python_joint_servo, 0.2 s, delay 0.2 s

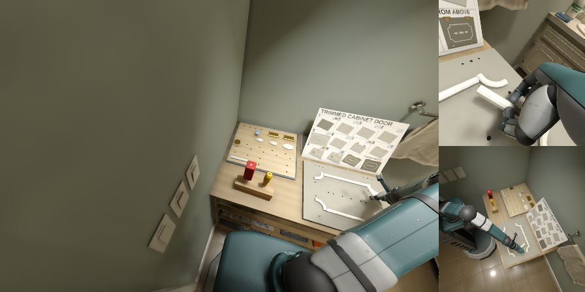R joints 47 53 94 -2 28, 510 -441 61, 22 18 -96, 35 -93 -10, 3, tips 18 33 106, 18 58 108, 7 44 63. Torso joints 691. Base. Camera 13 194 837, 60 18 -78, 28 -96 0
arm.servo_j([0.821, 0.931, 1.646, -0.039, 0.491])
arm.gripper.move(0.003)
arm.move_thumb(0.018, 0.033, 0.106)
arm.move_index(0.018, 0.058, 0.108)
arm.move_middle(0.007, 0.044, 0.063)
torso.move(0.691)
base.move(0.000, 0.000, 0.000)

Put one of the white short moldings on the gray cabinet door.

arm.servo_j([0.886, 1.025, 1.502, 0.003, 0.479])
arm.gripper.move(0.000)
arm.move_thumb(0.018, 0.038, 0.104)
arm.move_index(0.019, 0.051, 0.105)
